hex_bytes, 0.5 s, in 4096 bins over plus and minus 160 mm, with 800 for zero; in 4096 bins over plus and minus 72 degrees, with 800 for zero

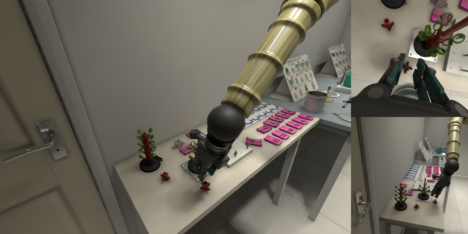R 68 419 413, -17 94 29, 86 -1 52, 30. Camera 506, -3 46 89, 100 7 0

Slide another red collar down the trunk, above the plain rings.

7C57FD89A800800800BAA
